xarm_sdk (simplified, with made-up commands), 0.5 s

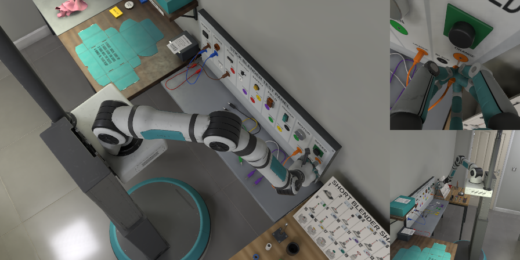R 583 -460 210, 75 5 -67, -34 -83 -44, 6, tips 0 -10 142, 7 -3 142, 5 8 142, -4 13 144, -12 -9 144. Base. Camera -69 -649 1692, 25 38 -89, 75 -66 -7
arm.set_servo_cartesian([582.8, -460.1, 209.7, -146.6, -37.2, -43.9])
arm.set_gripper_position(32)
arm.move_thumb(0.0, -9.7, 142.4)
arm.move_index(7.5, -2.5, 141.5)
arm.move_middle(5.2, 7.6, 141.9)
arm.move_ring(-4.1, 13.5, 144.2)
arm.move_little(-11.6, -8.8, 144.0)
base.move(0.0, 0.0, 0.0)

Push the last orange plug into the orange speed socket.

arm.set_servo_cartesian([589.6, -460.7, 210.0, -146.6, -37.3, -43.8])
arm.set_gripper_position(0)
arm.move_thumb(0.0, -0.1, 136.9)
arm.move_index(-6.9, 1.8, 131.2)
arm.move_middle(-3.8, -5.5, 131.7)
arm.move_ring(4.2, -5.8, 130.8)
arm.move_little(6.4, 2.3, 130.9)
base.move(0.2, -0.1, 0.0)
